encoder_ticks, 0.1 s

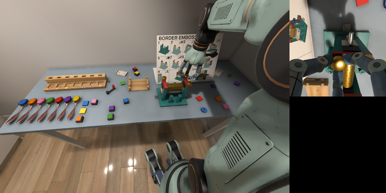R joints 28 -2 97 8 73 -166, 389 -171 155, 1 2 -100, -72 69 0, 19, tips 0 -17 146, 16 9 146, -15 9 146. Torso joints 72. Base. Camera 77 185 507, 57 -20 -80, -34 -94 0
2365,2031,3152,2135,2875,162,19,0,-17,146,16,9,146,-15,9,146,72,0,0,2048

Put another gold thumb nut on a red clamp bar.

2365,2031,3155,2137,2871,161,5,0,-4,141,0,1,138,1,-1,137,72,0,0,2048
